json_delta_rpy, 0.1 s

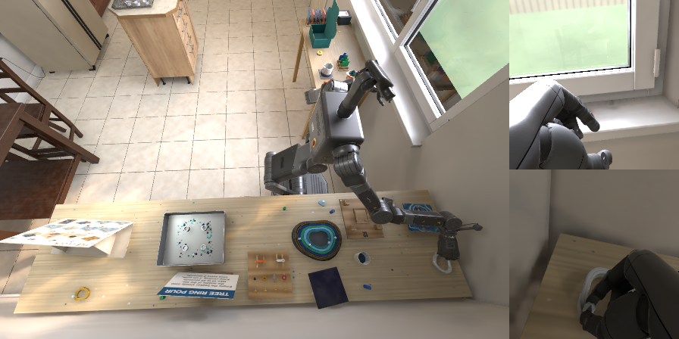R 606 -554 38, 40 -19 -90, -15 -98 14, 0, tips 15 37 124, 16 58 125, 6 44 67, -10 40 59, -21 40 54. L 422 330 175, 49 -49 -72, -87 -28 -40, 13, tips 15 -27 125, 15 -67 126, 7 -43 74, -10 -41 66, -21 -39 59. Base. Camera -358 -614 1154, -4 41 -91, 100 5 -2

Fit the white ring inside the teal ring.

{"right": {"position": {"x": -0.5, "y": 2.7, "z": 20.3}, "rotation": {"roll": 0.0, "pitch": -0.1, "yaw": 1.1}}}
